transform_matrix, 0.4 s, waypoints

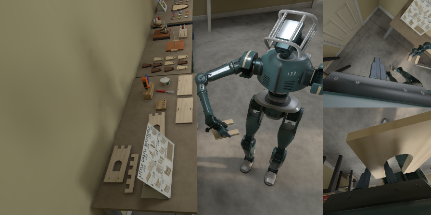R 378 -196 107, -40 41 -82, -72 -70 0, 38. L 566 273 653, 33 -22 -92, -56 -83 -1, 0. Base. Camera 1346 190 1386, -52 -52 -68, -57 80 -17
right matrix: 0.572 -0.716 -0.401 0.378 -0.585 -0.699 0.412 -0.196 -0.575 -0.001 -0.818 0.107; gripper: 0.038
left matrix: 0.757 -0.564 0.331 0.566 -0.520 -0.826 -0.217 0.273 0.395 -0.008 -0.919 0.653; gripper: 0.000
base: 0.000 0.000 0.000

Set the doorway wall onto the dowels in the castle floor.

right matrix: 0.339 -0.853 -0.397 0.365 -0.861 -0.451 0.234 -0.344 -0.379 0.263 -0.887 0.108; gripper: 0.001
left matrix: 0.756 -0.565 0.331 0.565 -0.521 -0.825 -0.218 0.274 0.396 -0.008 -0.918 0.653
